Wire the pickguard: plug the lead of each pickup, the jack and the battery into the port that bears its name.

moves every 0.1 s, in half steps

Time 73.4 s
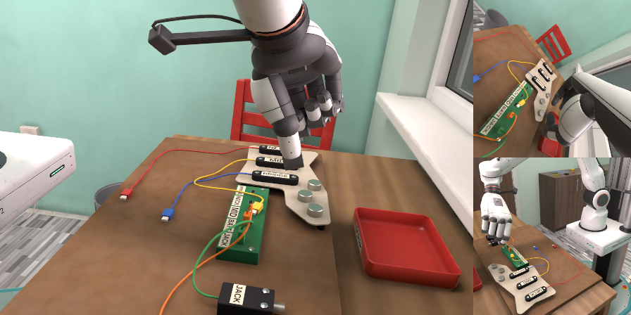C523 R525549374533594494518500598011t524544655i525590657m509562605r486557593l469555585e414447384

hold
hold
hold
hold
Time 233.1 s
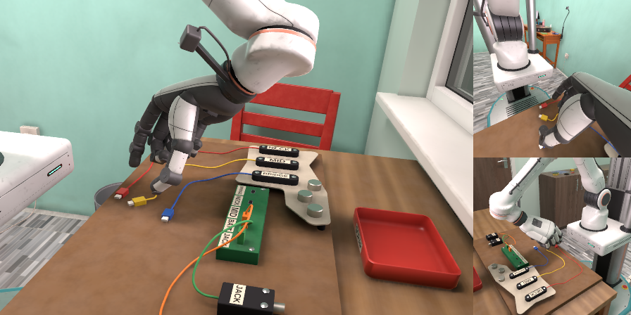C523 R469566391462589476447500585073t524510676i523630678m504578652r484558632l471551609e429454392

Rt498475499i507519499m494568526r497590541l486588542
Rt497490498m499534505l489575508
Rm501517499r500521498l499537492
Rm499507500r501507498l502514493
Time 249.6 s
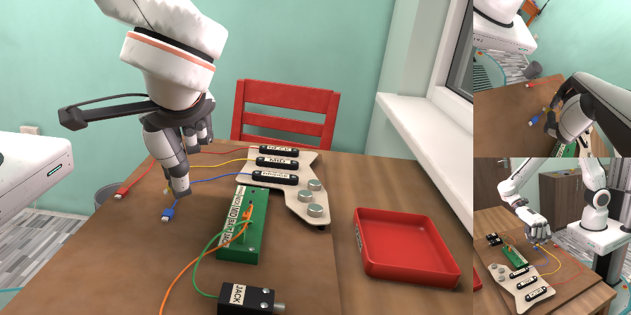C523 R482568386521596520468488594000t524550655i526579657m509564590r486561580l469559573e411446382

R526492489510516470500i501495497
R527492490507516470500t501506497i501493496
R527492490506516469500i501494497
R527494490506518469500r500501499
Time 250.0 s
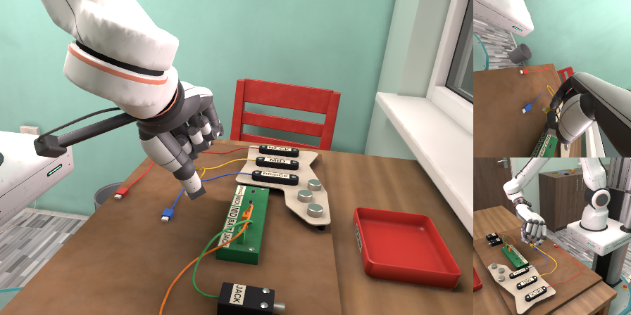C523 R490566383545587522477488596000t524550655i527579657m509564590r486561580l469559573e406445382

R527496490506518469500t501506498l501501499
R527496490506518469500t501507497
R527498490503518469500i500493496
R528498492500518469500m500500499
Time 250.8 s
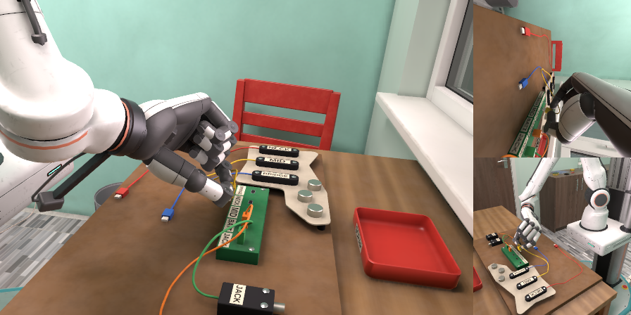C523 R504564378582557505500491600000t524550655i526579657m509564589r486561579l469560572e404444380

R520506495495522472500
R516506496496522473500
R514508497496518479500
R511510497496510487500
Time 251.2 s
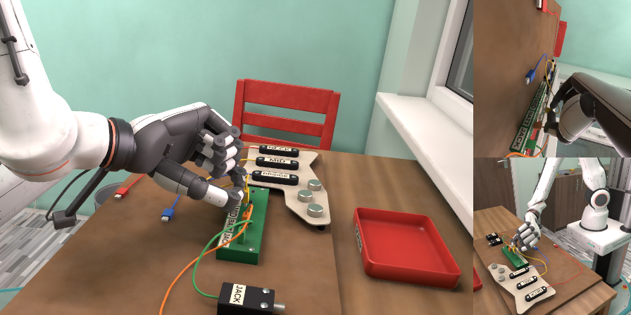C523 R508565376590542491513492599000t524550655i526579657m509564589r486561579l469560572e407446379

R504506499499504493500t502509496i502491495
R500502500500502497500t501508497i501492496
R499498501t501505498i501495498
Rm500500501l500499500
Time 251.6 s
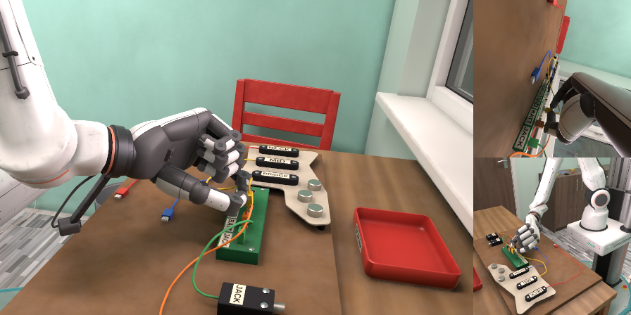C523 R509566375592538487517493598000t524550655i526579657m509564589r486561579l469560572e409446378

Ri501495497l500499501
Rt501506498r500500501
R499502499
R496506496
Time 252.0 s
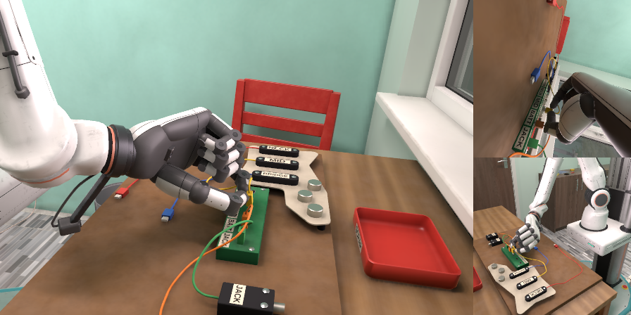C523 R509566375592538487516493598000t524550655i526579657m509564589r486561580l468559573e409447378

R496508496
R497506497
R499504499
R499502501
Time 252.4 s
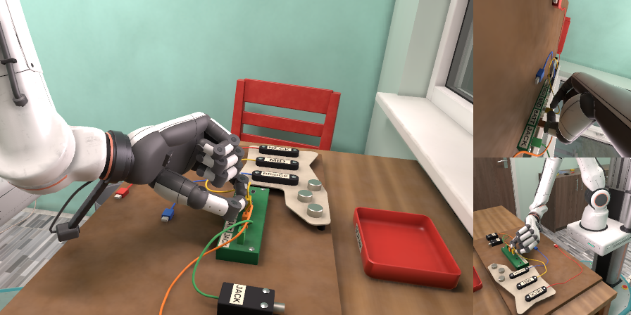C523 R509568375592538488516493598000t524550656i526579657m509564589r486561580l468559573e410447376

R500500503
R500500503
R500500503
hold
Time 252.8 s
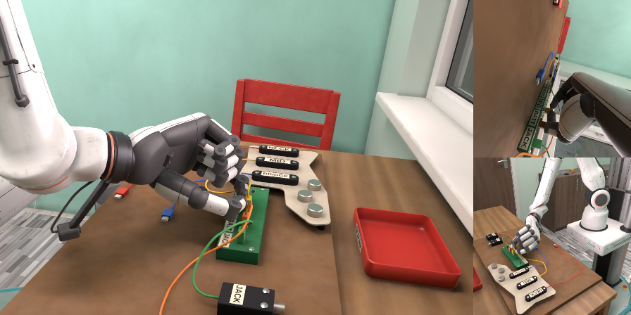C523 R509568375592538487516493598000t524550656i526579657m509564589r486561580l468559573e410447376

hold
hold
hold
R499500499
hold
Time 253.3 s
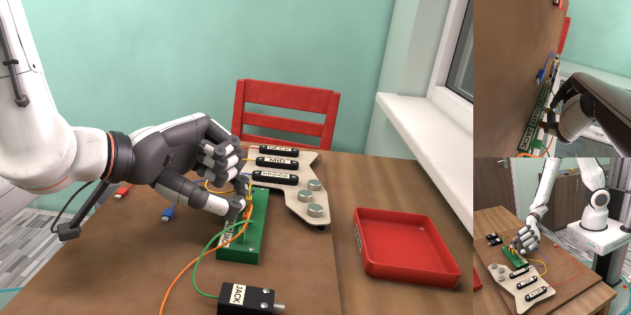C523 R509568375592538487516493598000t524550656i526579657m509564589r486561580l468559573e410447376

R499500499
hold
Rt501506497i501494497l501500500
Rt501507497i501493497r499500499
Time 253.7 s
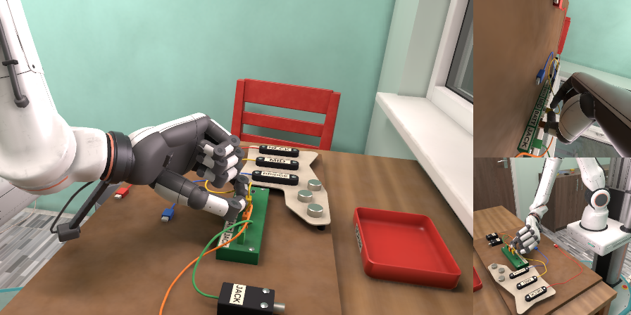C523 R509568375592538487516493598000t524550656i526579657m509564589r486561580l469559573e410447376

Rt502510495i502490495
R500500500500504500500t502513494i502488494
R500500500500508500500t503515493i503486493
R499502501500508500500t502515492i503486492l500500499
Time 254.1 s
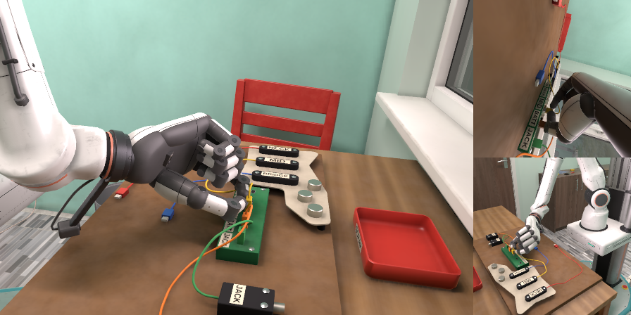C523 R509568375591538484520493598000t524551656i526579658m509564589r485561580l469559573e410447377

R499502501500506500500i503485492
R500502500t502515492
R500500500500498500500
R499502499500492500500
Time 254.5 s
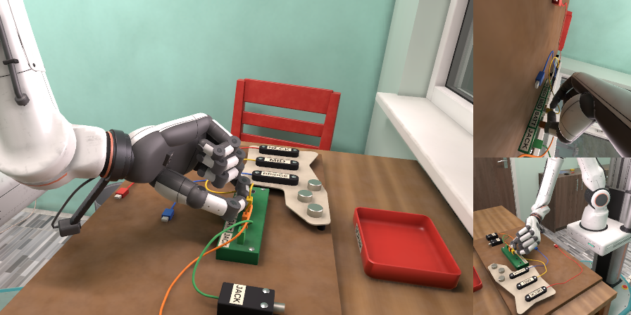C523 R509568375591538483521493597000t523551655i526579658m509564590r485561580l468559572e410447378

R499502499500492500500t503514493i502487492m500500499
R500502500500498500500t503512494i502488493l501501500
Rt503513494i503487493
Rt503515493i503485492
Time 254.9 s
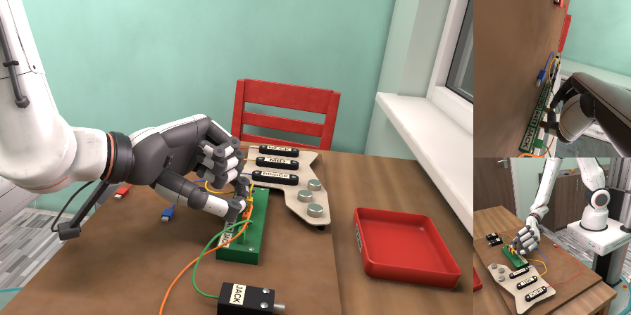C523 R509568375591538485519493598000t523551655i527579658m509564589r485561580l468560572e411447377

Ri503485491l501500500
Rt504515492
hold
Rt504518490i502482489m500500501
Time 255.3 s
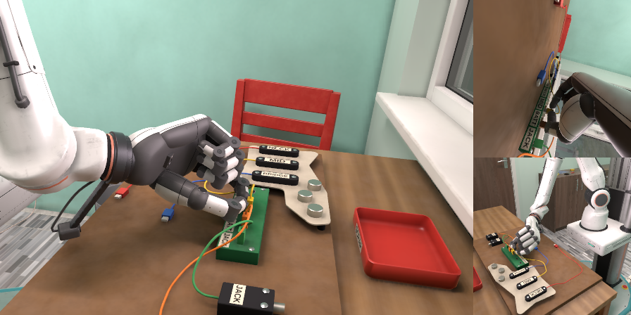C523 R509568375591538485519493598000t523551655i527579658m509564589r485561580l469560572e411447377

R499502501t505527485i504475483l501499501
R497502500t506528483i502473481
Rt507528484i498474482l501500500
R500500500t507521489i503480487
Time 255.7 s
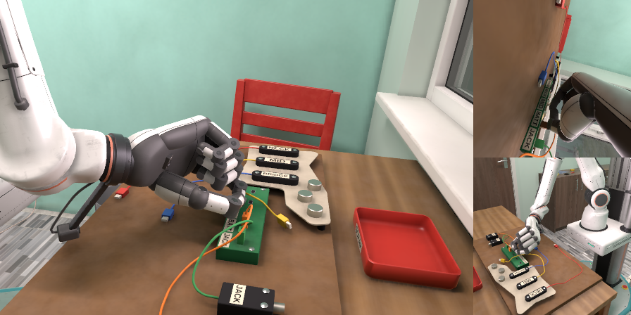C523 R509569375591538485519493598000t521559651i528572654m509564589r485561580l469559572e411448376

R499502501
Rt508522488i505479486m500500499
Ri505478486
hold
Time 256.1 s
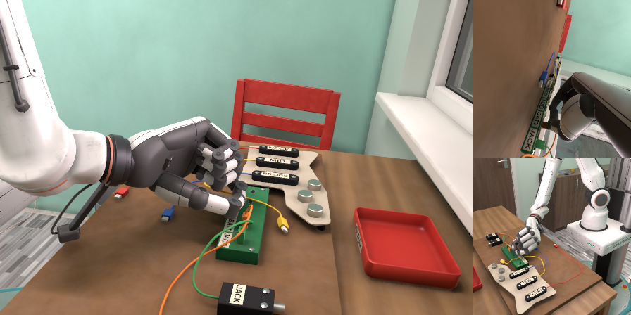C523 R509569375591538485519493598000t520559652i527571655m509564589r485561580l469559572e411448376

Rt508522487i505479485r500500499
Rt507519489i504483488m500501497r500501497l499501498
Rt506514492i504487491m500501496l499501497
Rt505509495i503491494r500501497
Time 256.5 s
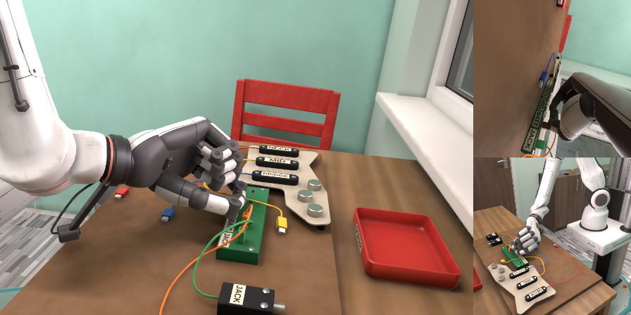C523 R509569375591538485519493598000t520559652i527571655m509565585r485562577l467560570e411448376

Rt504505497i502496497m500501497r500501497l500501498
Rt503500499i500501499m500501497r500501497l500502498
Rt501495501i495506502m500501500r500502499l500501500
Rm500499506r500500504l502498504
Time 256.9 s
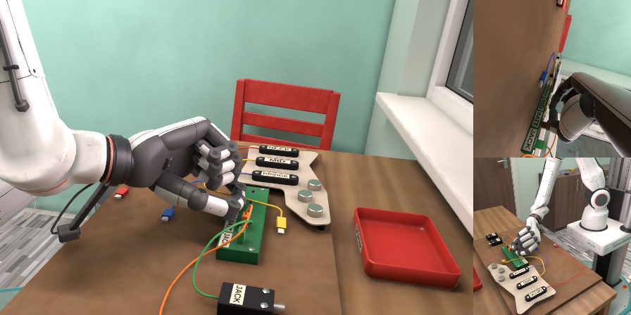C523 R509569375591538485519493598000t522556652i528575655m509565584r486562576l467562569e411448376

Rm500498509r500498506l502497506
Rt502505498i501495497m500497509r500497507l502497507
Rt503516492i503484491m500498506r500498505
Rt501498502i499502502m500499514r500497513l501497511
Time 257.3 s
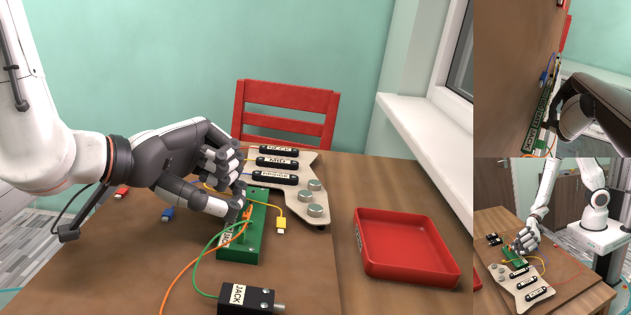C523 R509569375591538485519493598000t524558651i527573654m509562594r486559584l469558576e411448376

R497492500t500489503i499514503m500497507r500498511
R494482503t500483503i498520502m500498506
R496474507503496506500t500487501m499500503l501500502
R498472510507492516500t500494500i499507500m499502504l501500500
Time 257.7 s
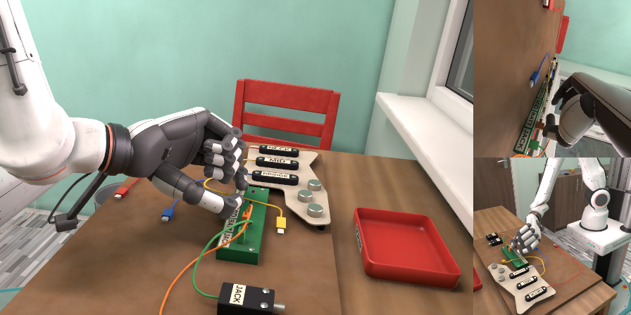C523 R508565376590541488517492598013t524542655i525592657m509560604r486557594l469555585e408446379

R504472510508488526500i500501500
R510472510508488531500t500501500i500499500m500501501
R514472511507490533500
R517474512505490534500
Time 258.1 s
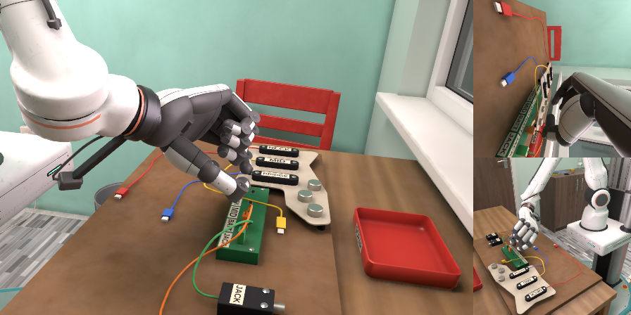C523 R510561379581559497512490599013t524542654i525592657m509562605r486557594l470555585e402443384

R520478512502492534500
R522478512500496534500t500501500
R522480512498498535500
R521482510495500535500
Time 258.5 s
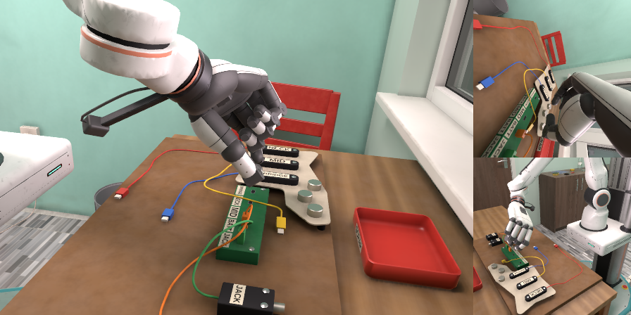C523 R514557382560580499510493599012t524543655i525592657m509562605r486557594l470555585e402443387

R521486507494504534500
R521490505494506534500
R516494502494506525500
hold
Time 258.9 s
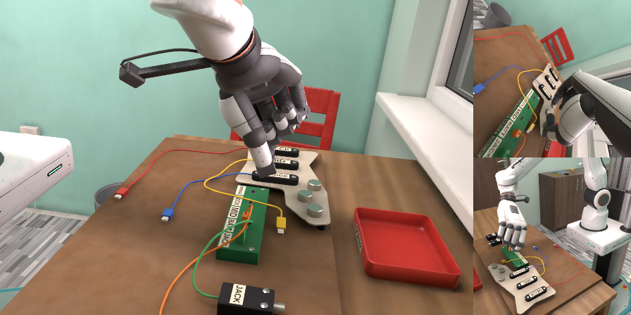C523 R518556383542591494515500599012t524543654i525592657m509562605r486557594l470555585e407444388

R499498501
Rt501501500
hold
R501504499500500500500t501503500i500496500
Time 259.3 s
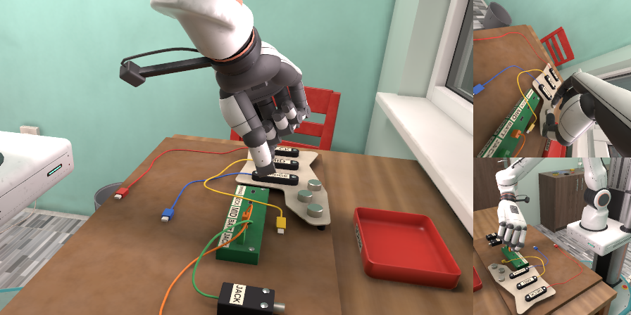C523 R518556383542591494515500599011t524544655i525592657m509562605r486557594l470555585e407444388

R504512499500498500500t500501499i499499499m500500499r500500499l500500499
R508522500t500501500i499500500m500500501r500499500l501500500
R511530500500498500500i500500499m500501500
R513534499500496500500t500503499i501496499m500500498r500500498l500500498
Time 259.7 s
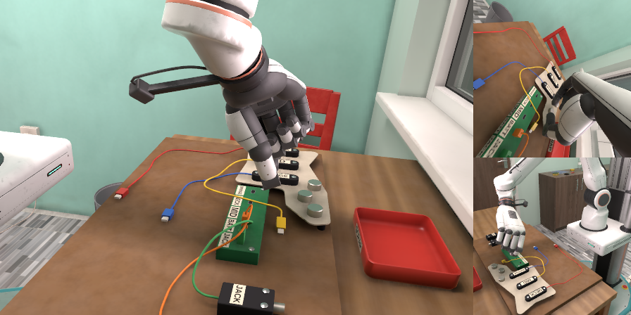C523 R520562383541591494513500599010t525545654i525590656m509562605r486557594l470555585e411446386

R513536499t500501500i500499500m500501500r500501500l500500501
R510534499501498499500i500501500m500500501l500500501
R506530500t500503499i500498499m500500499r500500498l501500499
R503524500499498499500t500499500i500501500m500500501r500499500l501500500
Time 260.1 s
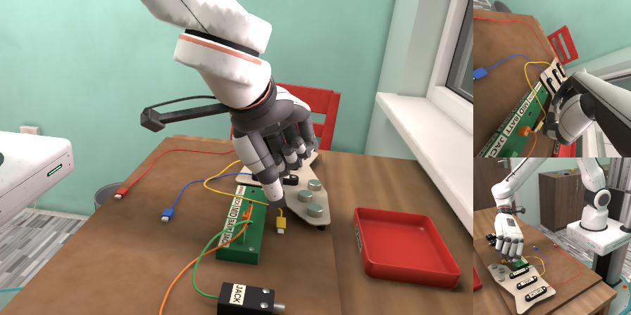C523 R522569383542591496511500599008t525547654i525590656m509562605r486557593l470555585e418449384

R501518501499496499500t500502499i500497499m500500498r500500498l500500498
R500510500t501505498i501495498m500500495r500500496l500500497
R500504500t501507497i501493497m500500495l501500496
Rm500500495r500500496l501501496
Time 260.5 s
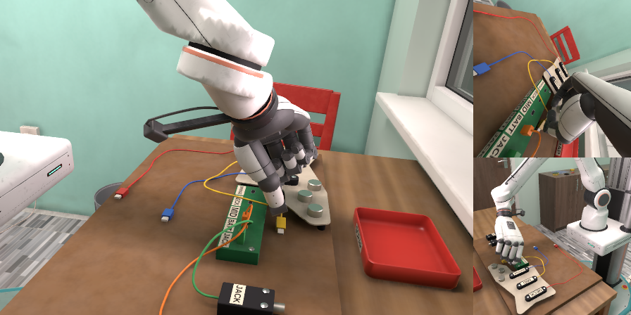C523 R523572383542591496510500600000t525553651i526584654m509562599r486557589l470555580e420450383

Rt499496502i499504502m500500506r500500505l500500504
Rt499493504i499505504m500500503r499501505l500500504
R497498500t499494503i499504503m500500503l500500504
R497502500m500500503r500500501
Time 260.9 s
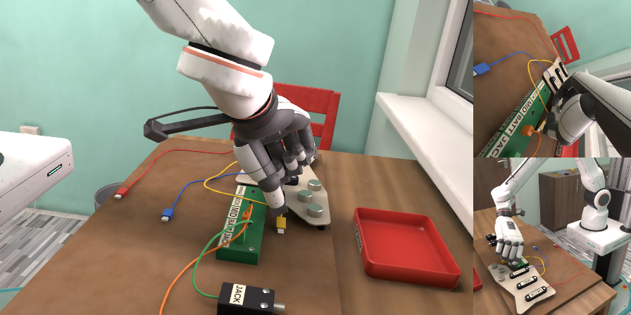C523 R523572383542591496510500600006t524547654i525588657m509562603r486558593l470556584e420450383

R499504499m500500503
R499504499
R497504500
R497504500
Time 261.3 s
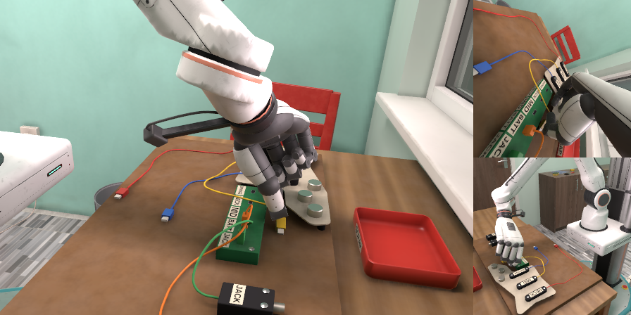C523 R523574383542591496510500600007t524547654i525588657m509561605r486557593l470556584e420450383

R499502501
R499502501
hold
R499498499
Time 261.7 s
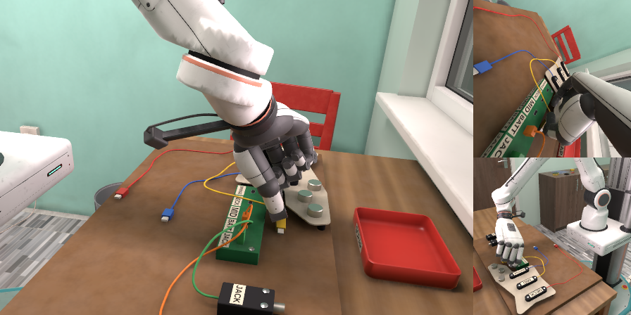C523 R523574383542591496510500600007t524547654i525588657m509561605r486557593l470556584e421451383

hold
Ri500499500
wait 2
R496498499t500504500i500495500
R494498497
